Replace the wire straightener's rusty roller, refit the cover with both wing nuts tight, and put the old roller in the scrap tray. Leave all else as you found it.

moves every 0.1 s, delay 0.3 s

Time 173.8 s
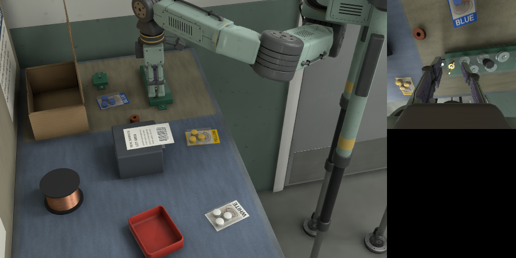C541 R474708535500600500459500591043e547651481

R500500500500438500500e499504499
R500499500499438500500
R500500499500437500500
R500500499500441500463
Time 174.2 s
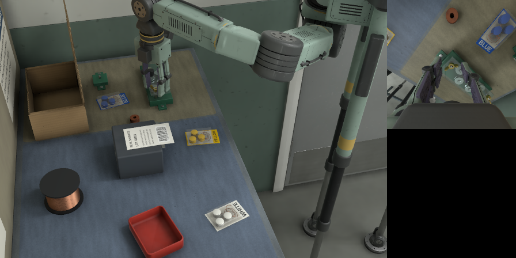C541 R474708535500600500407500536043e547650481

R500500500500460500500
R500500500500481500500
R500500500500494500500
hold
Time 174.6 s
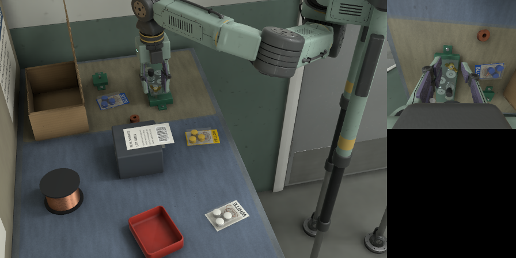C541 R475708535500600500411501455041e548647482

hold
hold
hold
hold
